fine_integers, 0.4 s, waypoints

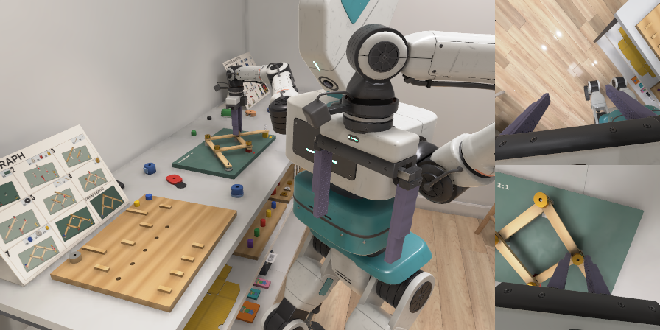R -133 -787 847, 0 0 -100, -81 -58 0, 32. L 349 268 1107, 0 0 -100, 0 -100 0, 128. Base. Camera 749 570 1442, -51 -74 -43, -82 57 -2
-13278,-78696,84730,-27908,14397,60,3168,34921,26836,110686,31405,-17,16,12800,0,0,0

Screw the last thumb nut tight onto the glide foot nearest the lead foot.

-13288,-78691,84709,-27693,14785,53,0,34919,26837,110691,31406,-18,19,12800,-21,-1,0
